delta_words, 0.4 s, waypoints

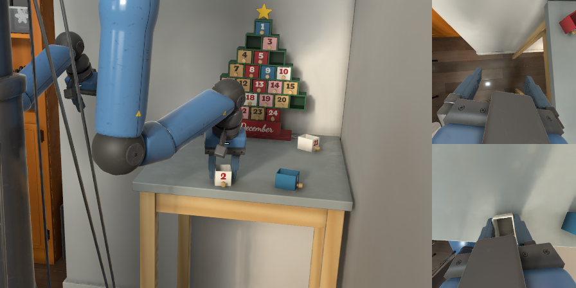R 34 474 1292, -2 94 34, 100 0 5, 43. L -336 396 1578, 19 87 46, 92 0 -38, 94. Base. Camera 1259, 1 30 95, 100 -4 0

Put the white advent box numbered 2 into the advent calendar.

R right 4 up 18 away 21 ccw 7 close 6 L right 0 B500500500
